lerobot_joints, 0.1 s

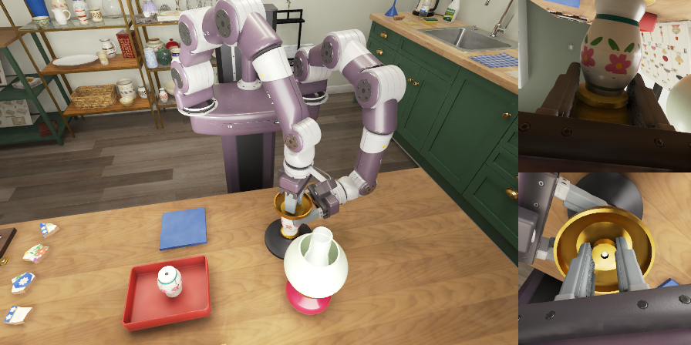R joints -32 32 29 82 1 38 164, 427 41 963, -1 0 -100, 74 -67 -1, 27. L joints 11 58 32 88 -92 -78 1, 426 40 924, 16 -96 -21, 99 16 1, 55. Torso joints 772. Base. Camera 901 -139 1525, -73 13 -67, 18 98 0
{"right_j1.pos": -31.9, "right_j2.pos": 31.6, "right_j3.pos": 28.5, "right_j4.pos": 81.8, "right_j5.pos": 0.5, "right_j6.pos": 38.3, "right_j7.pos": 163.7, "right_grip.pos": 29, "left_j1.pos": 11.3, "left_j2.pos": 58.4, "left_j3.pos": 31.9, "left_j4.pos": 88.4, "left_j5.pos": -92.1, "left_j6.pos": -77.7, "left_j7.pos": 0.9, "left_grip.pos": 58, "t1.pos": 772.1, "forward.pos": 0.0, "left.pos": 0.0, "turn_left.pos": 0.0}

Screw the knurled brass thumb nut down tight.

{"right_j1.pos": -31.9, "right_j2.pos": 31.8, "right_j3.pos": 28.4, "right_j4.pos": 81.6, "right_j5.pos": 0.4, "right_j6.pos": 38.6, "right_j7.pos": 154.4, "right_grip.pos": 41, "left_j1.pos": 11.4, "left_j2.pos": 58.4, "left_j3.pos": 31.9, "left_j4.pos": 88.4, "left_j5.pos": -92.2, "left_j6.pos": -77.7, "left_j7.pos": 0.9, "left_grip.pos": 54, "t1.pos": 772.1, "forward.pos": 0.1, "left.pos": 0.1, "turn_left.pos": 0.0}
